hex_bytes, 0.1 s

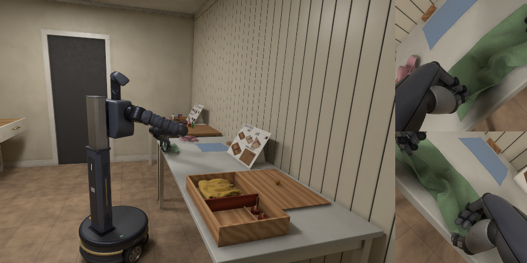R -259 590 1949, 4 100 3, 84 -5 53, 15, tips 15 31 124, 21 62 125, 4 62 124, -12 57 122, -28 62 109. L -288 569 2132, 0 100 0, -99 0 -11, 0, tips 14 -49 123, 23 -53 126, 2 -47 124, -12 -47 122, -28 -49 109. Base. Camera 605, 1 21 98, 100 -4 0

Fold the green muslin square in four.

80080E7FC7F0800801E8380080D8018007ED7FF8007ED8038007E87FA7FF7F1800800800800800800800FF1800800800800800800800800800800800800800800800800800800
